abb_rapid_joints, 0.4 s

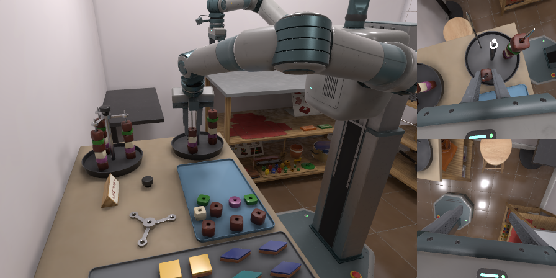R joints -6 114 17 124 -64 85 -142, 408 -444 237, 0 0 -100, 0 -100 0, 128. L joints 105 21 -110 94 -66 58 -32, 612 -18 102, -4 -33 -94, -99 11 0, 30. Torso joints 678. Base. Camera 775 837 496, -23 -87 -44, -97 25 1
T_ROB_R: MoveAbsJ [-6.2,114.3,17.3,124.0,-64.2,84.7,-142.2], vmax, fine, tool0;
T_ROB_R: g_MoveTo 128.0;
T_ROB_L: MoveAbsJ [105.2,20.6,-110.4,93.8,-66.0,57.6,-32.0], vmax, fine, tool0;
T_ROB_L: g_MoveTo 29.5;
Set_torso [677.5];
Set_base [0.0,0.0,0.0];

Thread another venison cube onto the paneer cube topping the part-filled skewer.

T_ROB_R: MoveAbsJ [-6.0,114.3,17.3,124.1,-64.2,84.8,-142.1], vmax, fine, tool0;
T_ROB_L: MoveAbsJ [105.5,20.5,-110.5,93.9,-66.1,58.0,-31.7], vmax, fine, tool0;
T_ROB_L: g_MoveTo 39.5;
Set_base [0.1,-0.2,0.0];
